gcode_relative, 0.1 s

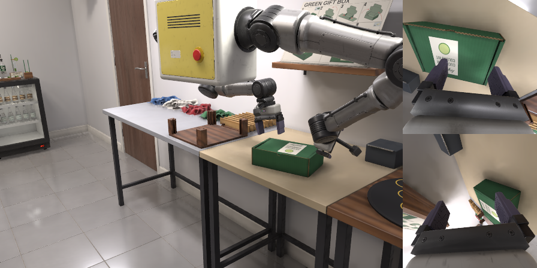R 282 -318 156, 84 24 -49, -52 9 -85, 94. L 292 -56 142, 2 -19 -98, -8 98 -19, 83. Base. Camera -805 -851 540, 64 71 -29, 73 -68 -4

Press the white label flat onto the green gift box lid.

T2 G91 G1 X0.4 Y21.1 Z2.2 A-2.9 B0.1 C-0.8 S93.8
